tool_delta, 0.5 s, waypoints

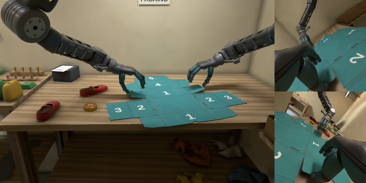R 313 349 998, -31 95 -4, -94 -31 -11, 60, tips 19 16 124, 21 91 125, 4 91 125, -12 91 122. L -18 348 902, 31 95 3, -94 31 -11, 60, tips 15 -16 124, 21 -91 126, 4 -91 125, -12 -91 122. Base. Camera 397, 0 37 93, 100 0 0

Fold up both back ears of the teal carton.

R500496520500500500513t496487500i500500500m500499500r500500500 L499505520500500500513t500513501i500500500m500500500r500500500 B500500500
